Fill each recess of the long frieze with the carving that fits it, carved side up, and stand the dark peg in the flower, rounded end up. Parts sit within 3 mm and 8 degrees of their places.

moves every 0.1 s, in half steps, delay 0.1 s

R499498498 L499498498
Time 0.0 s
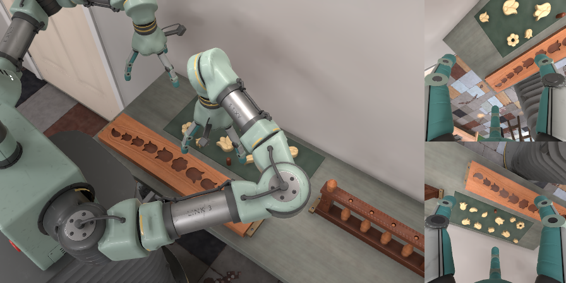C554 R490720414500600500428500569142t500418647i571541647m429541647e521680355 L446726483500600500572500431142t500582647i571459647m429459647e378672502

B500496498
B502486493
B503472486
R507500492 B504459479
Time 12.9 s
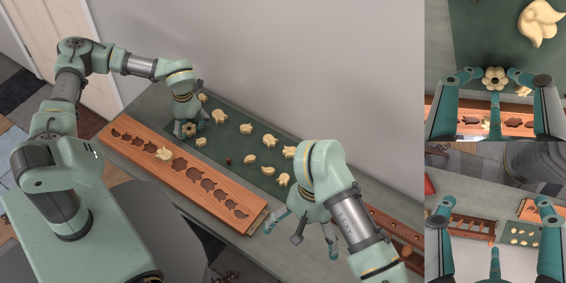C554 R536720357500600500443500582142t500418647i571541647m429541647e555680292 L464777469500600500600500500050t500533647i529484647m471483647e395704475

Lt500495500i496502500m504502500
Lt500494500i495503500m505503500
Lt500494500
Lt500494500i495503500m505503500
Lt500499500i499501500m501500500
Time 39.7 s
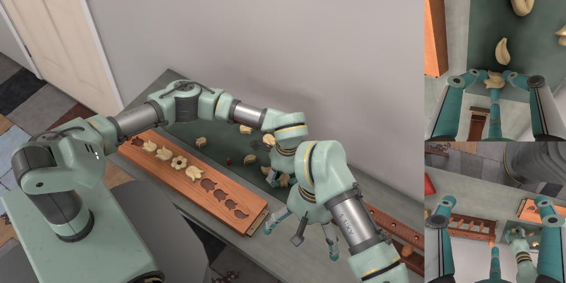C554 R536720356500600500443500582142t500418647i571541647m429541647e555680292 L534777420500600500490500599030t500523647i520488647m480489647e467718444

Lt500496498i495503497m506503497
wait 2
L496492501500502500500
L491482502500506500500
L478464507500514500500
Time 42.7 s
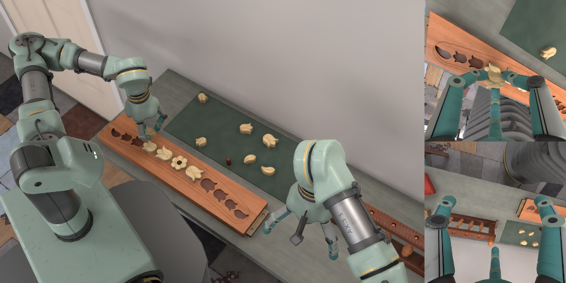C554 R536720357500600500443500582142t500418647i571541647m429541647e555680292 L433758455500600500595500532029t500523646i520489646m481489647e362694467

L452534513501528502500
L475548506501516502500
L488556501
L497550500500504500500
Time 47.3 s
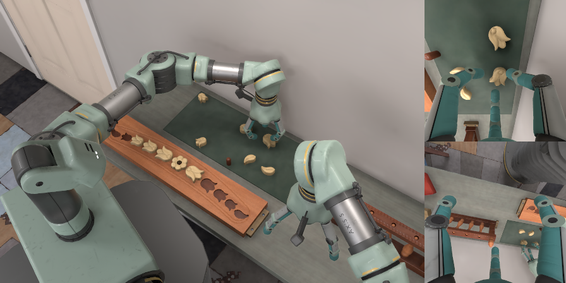C554 R536721357500600500443500582142t500418647i571541647m429541647e555680292 L525771455499600500509500600046t500531646i527485646m474485646e455707458

L516510501500488497500
L504502499500494497500
hold
hold
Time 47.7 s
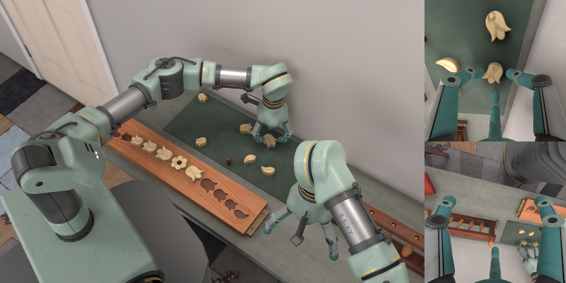C554 R536720357500600500443500582142t500418647i571541647m429541647e555680292 L527772455500600500503500600046t500531646i527485646m474485646e457709457

hold
hold
hold
L496496501
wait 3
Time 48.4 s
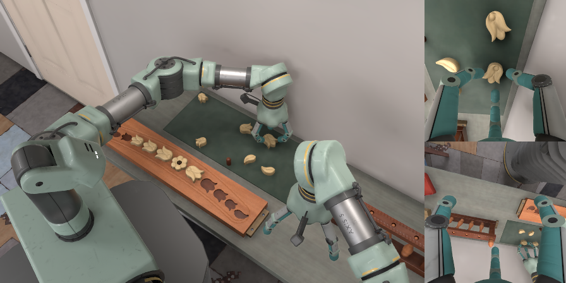C554 R536721357500600500443500582142t500418647i571541647m429541647e555680292 L527772456500600500503500600046t500531646i527485646m474485646e456709457

L497506500
L494516499
L496522498
L496522498
L497518500
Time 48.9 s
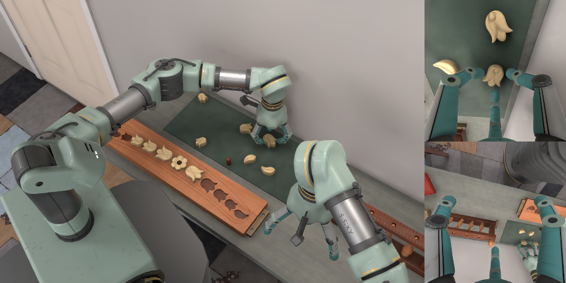C554 R536721357500600500443500582142t500418647i571541647m429541647e555680292 L527776455500600500503500600046t500531646i527485646m474485646e456710457

L497512500
hold
hold
hold
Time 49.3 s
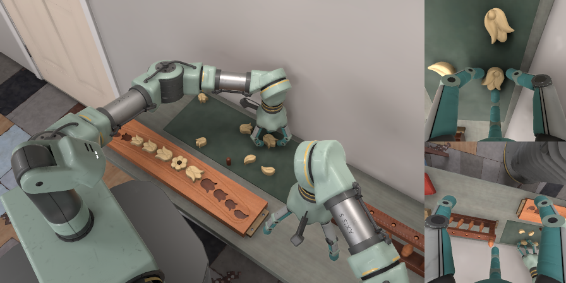C554 R536720357500600500443500582142t500418647i571541647m429541647e555680292 L527777456500600500503500600046t500531646i527485646m474485646e456712456

L499498498t500495500i496502500m504502500
hold
Lm504502500
L497498500t500495500i496502500m504502500
Lt500495500i496502500m504502500
Lt500498500i496502500m501501500
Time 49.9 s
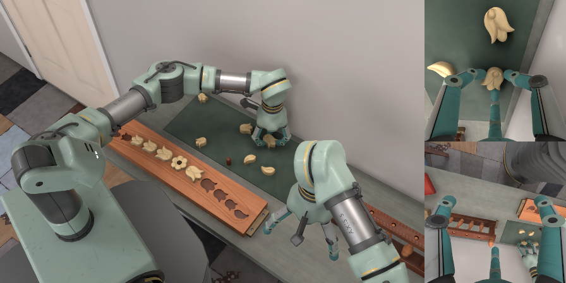C554 R536720357500600500443500582142t500418647i571541647m429541647e555680292 L527778456500600500503500600035t500524647i523487647m478487647e456712456

Lt500498499i497502499m503502499
Lt500496498i495503497m506504497
hold
hold
L496494498m505503498
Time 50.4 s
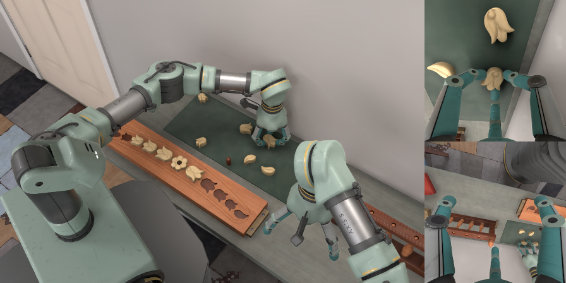C554 R536721357500600500443500582142t500418647i571541647m429541647e555680292 L527778456500600500503500600034t500524646i522487646m479488646e456712456

L492486493i496503499
L480472483500498500500
L462454469500494500500
L439442451500492500500
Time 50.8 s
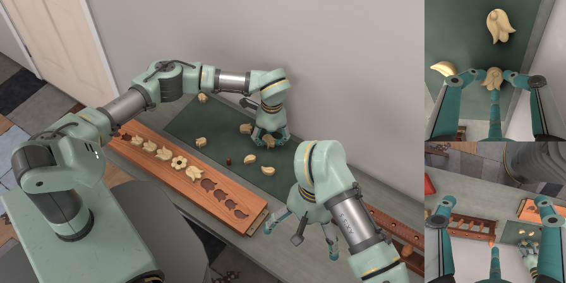C554 R536721357500600500443500582142t500418647i571541647m429541647e555680292 L525775454500600500502500600034t500524646i522487646m479488646e454710458

L418434434500492500500
L402440421500492500500
L395452416498492501500
L393468413498492501500
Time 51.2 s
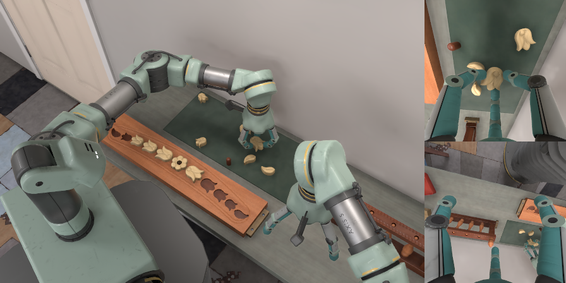C554 R536720357500600500443500582142t500418647i571541647m429541647e555680292 L512766444501600501498499600034t500524646i522487646m479488646e443707465

L394482412498490501500
L394492412498490501500
L394496412498490501500
L399498418498492501500
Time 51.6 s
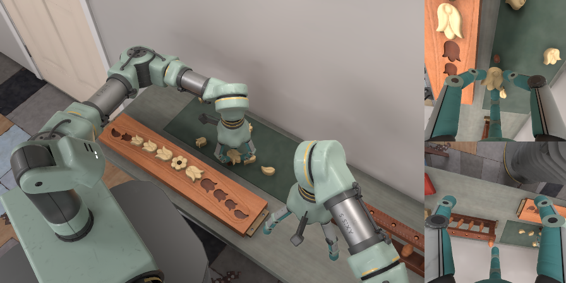C554 R536720357500600500443500582142t500418647i571541647m429541647e555680292 L497763431501600500493500600034t500524646i522487646m479488646e437708468

L412502428498492501500
L431510444498492501500
L457520462
L476528481
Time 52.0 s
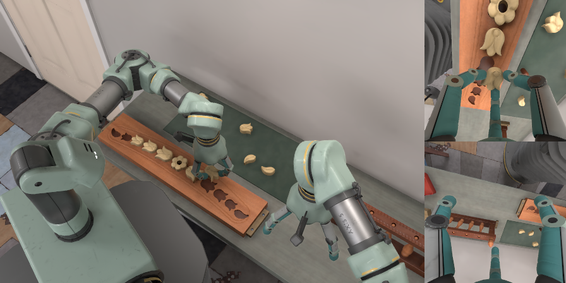C554 R536720357500600500443500582142t500418647i571541647m429541647e555680292 L482764418501600500488500599034t500524646i522487646m479488646e433713468

L488532491
L495530496
L499522498
hold
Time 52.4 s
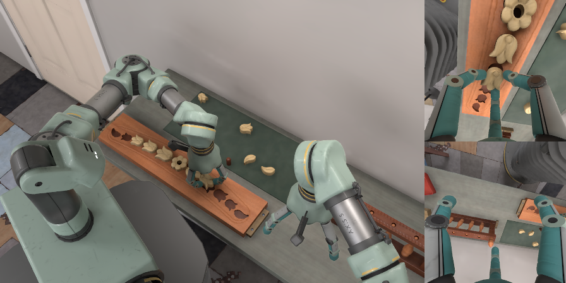C554 R536721357500600500443500582142t500418647i571541647m429541647e555680292 L480769417500600500487500599034t500524646i522487646m479488646e432717468

hold
L499500498
hold
hold
hold
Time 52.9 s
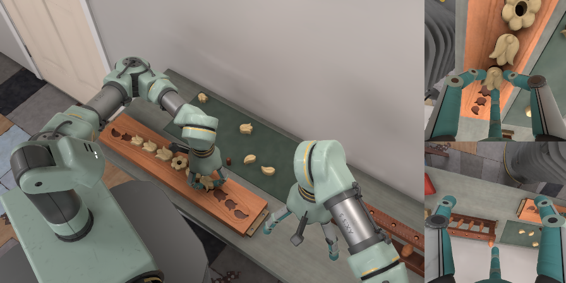C554 R536720357500600500443500582142t500418647i571541647m429541647e555680292 L480771417500600500487500599034t500524646i522487646m479488646e432717468

L498500501
L500502503
L500508503
L498512501
L497514500
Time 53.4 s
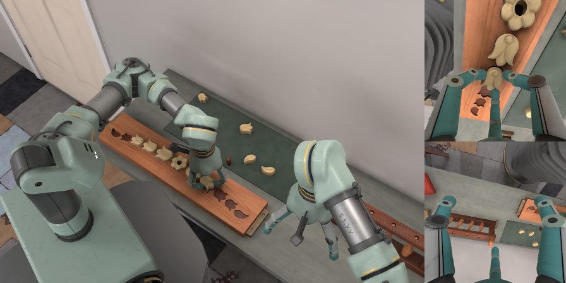C554 R536720357500600500443500582142t500418647i571541647m429541647e555680292 L480772417500600500487500599034t500524646i522487646m479488646e432718468

L497510500t500497499i496503499m503502499
L497506500t500499500i499501500m501501500
L499504498t500501500i501500500m499500500
Lt500503500i502499500m498499500
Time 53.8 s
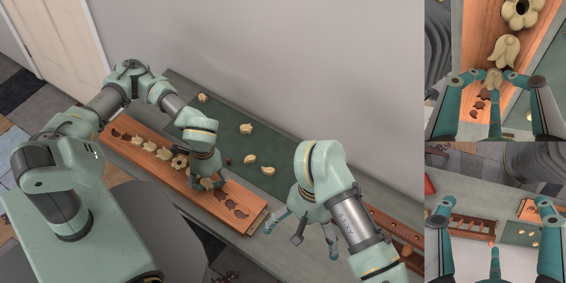C554 R536720357500600500443500582142t500418647i571541647m429541647e555680292 L480773417500600500487500599035t500524646i523487646m478487646e431719468

L499502498t500504500i503498500m497498500
L497496500t500505500i504498500m496498500
L498488501
L500474503500498500500i504498500m497498500
L504462509500492500500i500499500m499500500
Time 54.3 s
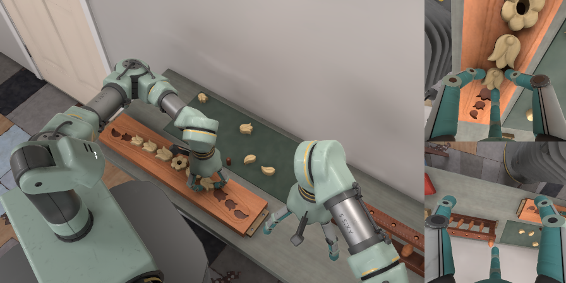C554 R536721357500600500443500582142t500418647i571541647m429541647e555680292 L480773417500600500487500599043t500529646i526485646m475485646e431718468

L516454528500482500500t500496499i494503499m505503499
L528452551500472500500t500499500i498501500m501501500
L543458578500464500500t500498500i498501500m502501500
L552468596500462500500t500501501i501500501m499499501
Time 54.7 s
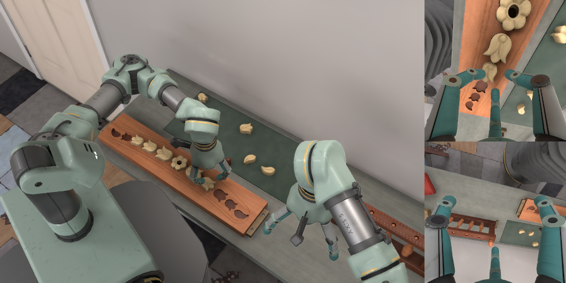C554 R536720357500600500443500582142t500418647i571541647m429541647e555680292 L483766423500600499477500597039t500528646i524486646m477487646e430713469

L559480606502462499500
L560490610502462499500
L561498612502460499500
L562506613502460499500
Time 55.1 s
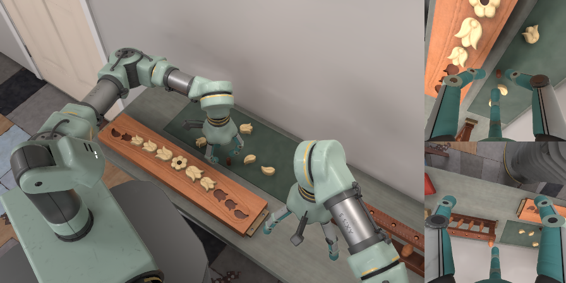C554 R536720357500600500443500582142t500418647i571541647m429541647e555680292 L493763440500600500456500590041t500528647i525486647m476486647e430710470

L561518612502460499500
L560530610502460499500
L554538599502462499500
L545542584501462502500
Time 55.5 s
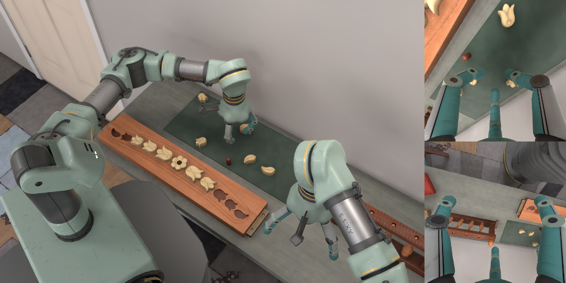C554 R536720357500600500443500582142t500418647i571541647m429541647e555680292 L503766458500600499437500577041t500528647i525486647m475486647e434711468

L532534556503470500500
L517522532502480499500
L508508514502490499500
hold
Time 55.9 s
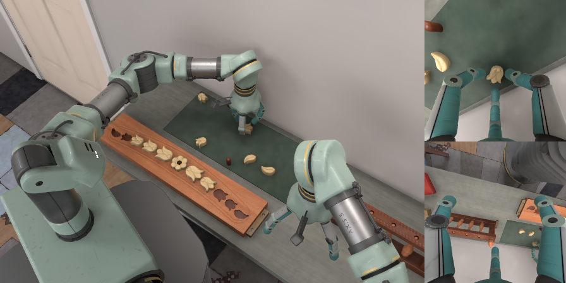C554 R536721357500600500443500582142t500418647i571541647m429541647e555680292 L509772467499600500426500567041t500528647i525486647m475486647e438713467

L500498500
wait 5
L499498498
hold
hold
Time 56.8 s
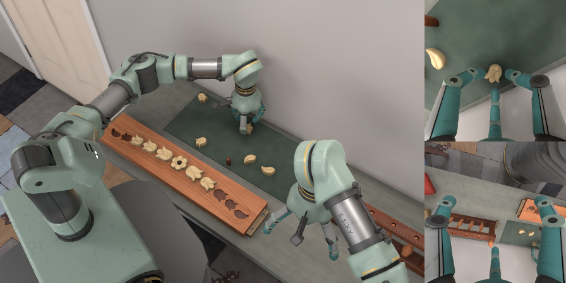C554 R536720357500600500443500582142t500418647i571541647m429541647e555680292 L509772468500600500424500566041t500528647i525486647m476486647e438713466

L500506497
L499514496500498500500
L499522496
L498522497
L499518498
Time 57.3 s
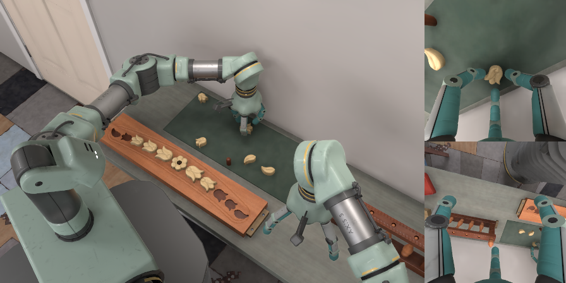C554 R536720357500600500443500582142t500418647i571541647m429541647e555680292 L509775468500600500424500565041t500528647i525486647m476486647e439715466

L499510498
L499504498
hold
hold
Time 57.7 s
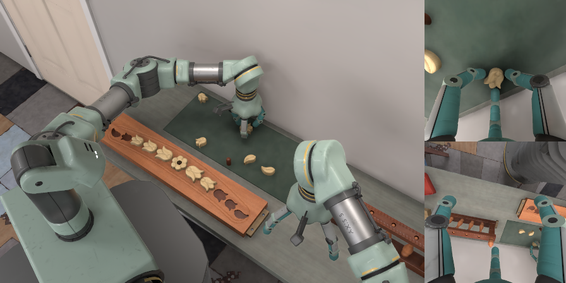C554 R536720357500600500443500582142t500418647i571541647m429541647e555680292 L509777468500600500424500565041t500528647i525486647m476486647e439716465

L497498500t500495500i495503500m505503500
hold
L497500500t500495500i495503500
Lt500495500i495503500m505503500
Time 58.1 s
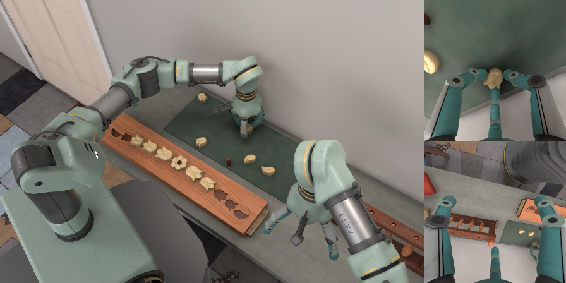C554 R536720357500600500443500582142t500418647i571541647m429541647e555680292 L509778468500600500424500565032t500524647i521488647m479488647e439716465

Lt500495500i495503500m502501500
Lt500498499i496502498m504502498
Lt500496498i494504497m506504497
hold
Li494503497
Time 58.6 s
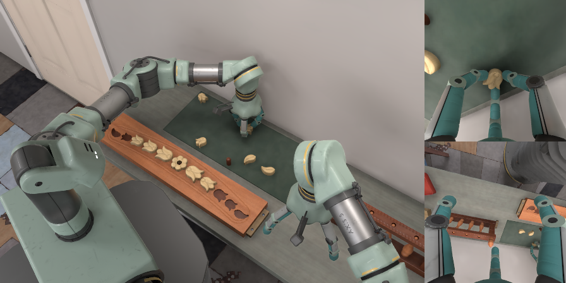C554 R536721357500600500443500582142t500418647i571541647m429541647e555680292 L509778468500600500424500565029t500523647i519489647m481489647e439716465

hold
L498492497500502500500
L497486492500504500500
L492472479500512500500
L485454459502522499500
